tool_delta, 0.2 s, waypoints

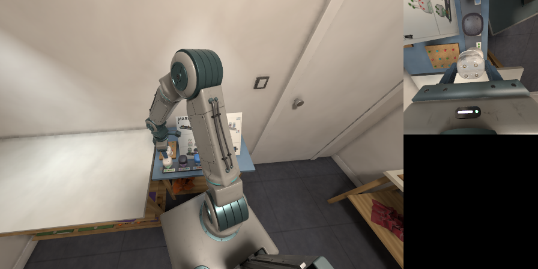R -200 635 432, 0 100 0, 10 0 -100, 65. Camera 817, 0 75 66, 100 0 0

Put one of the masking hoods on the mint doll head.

R490512526500500500499
